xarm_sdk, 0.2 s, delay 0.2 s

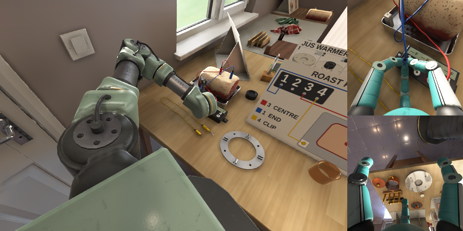R 334 -431 1123, 0 0 -100, 42 91 0, 142, tips 0 -82 147, 71 41 147, -71 41 147. L 474 447 911, 52 55 -65, 85 -35 39, 7, tips 0 11 146, 9 -7 145, -10 -7 144. Base. Head 57 48. Camera 66 64 1424, 37 56 -74, 83 -55 0
right.set_servo_cartesian([334.0, -430.7, 1122.6, 179.9, -0.1, 155.0])
right.set_gripper_position(850)
right.move_thumb(0.0, -81.8, 146.7)
right.move_index(70.7, 40.8, 146.7)
right.move_middle(-70.7, 40.8, 146.7)
left.set_servo_cartesian([474.3, 447.1, 911.4, 149.4, -40.5, 88.5])
left.set_gripper_position(44)
left.move_thumb(0.0, 11.3, 145.5)
left.move_index(9.4, -6.6, 144.6)
left.move_middle(-10.3, -6.5, 143.8)
base.move(0.0, 0.0, 0.0)
head.move(56.6, 48.0)

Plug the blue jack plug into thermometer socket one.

right.set_servo_cartesian([334.3, -430.3, 1122.8, 180.0, -0.1, 155.0])
left.set_servo_cartesian([473.0, 446.8, 905.3, 150.1, -40.2, 88.1])
left.set_gripper_position(64)
left.move_thumb(2.0, -12.7, 130.5)
left.move_index(-10.5, 18.5, 123.7)
left.move_middle(-5.2, -3.5, 140.8)
